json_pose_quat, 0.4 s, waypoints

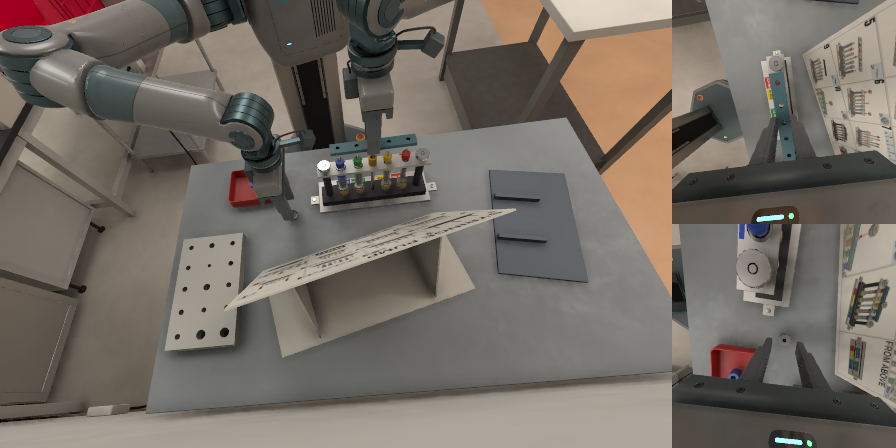R 586 -210 57, 0 0 -100, 97 -25 0, 44. L 599 -5 191, -1 0 -100, 97 -25 -1, 23. Camera 992 -162 659, -47 6 -88, 32 94 -10
{"right": {"position": [0.586, -0.210, 0.057], "rotation": [0.001, -0.791, -0.612, -0.002], "gripper": 0.044}, "left": {"position": [0.599, -0.005, 0.191], "rotation": [0.003, -0.791, -0.612, 0.001], "gripper": 0.023}}

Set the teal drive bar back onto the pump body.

{"right": {"position": [0.586, -0.212, 0.038], "rotation": [0.000, -0.791, -0.612, 0.000]}, "left": {"position": [0.599, -0.004, 0.186], "rotation": [0.002, -0.791, -0.612, 0.002], "gripper": 0.013}}
